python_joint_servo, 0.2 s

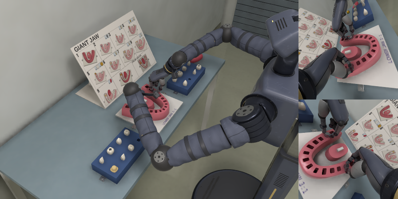R joints 86 25 -96 95 57 -56 51, 581 1 72, 0 0 -100, 87 50 0, 2, tips 10 34 123, 16 59 125, 7 44 69, -10 41 61, -21 40 55. L joints 52 36 -43 89 75 -77 -29, 581 151 72, 1 0 -100, -42 91 0, 2, tips 20 -36 123, 15 -61 125, 7 -44 68, -10 -40 60, -21 -40 54. Torso joints 654. Base. Camera 15 943 1020, 40 -62 -68, -84 -55 1
right.servo_j([1.495, 0.443, -1.677, 1.664, 0.998, -0.975, 0.893])
right.gripper.move(0.002)
right.move_thumb(0.010, 0.034, 0.123)
right.move_index(0.016, 0.059, 0.125)
right.move_middle(0.007, 0.044, 0.069)
right.move_ring(-0.010, 0.041, 0.061)
right.move_little(-0.021, 0.040, 0.055)
left.servo_j([0.907, 0.623, -0.745, 1.560, 1.312, -1.337, -0.505])
left.gripper.move(0.002)
left.move_thumb(0.020, -0.036, 0.123)
left.move_index(0.015, -0.061, 0.125)
left.move_middle(0.007, -0.044, 0.068)
left.move_ring(-0.010, -0.040, 0.060)
left.move_little(-0.021, -0.040, 0.054)
torso.move(0.654)
base.move(0.000, 0.000, 0.000)

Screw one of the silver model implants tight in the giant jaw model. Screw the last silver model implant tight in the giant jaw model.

right.servo_j([1.474, 0.354, -1.652, 1.675, 0.831, -1.288, 1.373])
right.gripper.move(0.000)
right.move_thumb(0.019, 0.061, 0.112)
right.move_index(0.021, 0.031, 0.112)
right.move_middle(0.007, 0.044, 0.067)
right.move_ring(-0.010, 0.041, 0.058)
right.move_little(-0.021, 0.040, 0.053)
left.servo_j([1.005, 0.539, -0.781, 1.335, 1.517, -1.524, -0.990])
left.gripper.move(0.000)
left.move_thumb(0.017, -0.061, 0.112)
left.move_index(0.020, -0.035, 0.113)
left.move_middle(0.007, -0.044, 0.065)
left.move_ring(-0.010, -0.041, 0.057)
left.move_little(-0.021, -0.041, 0.053)
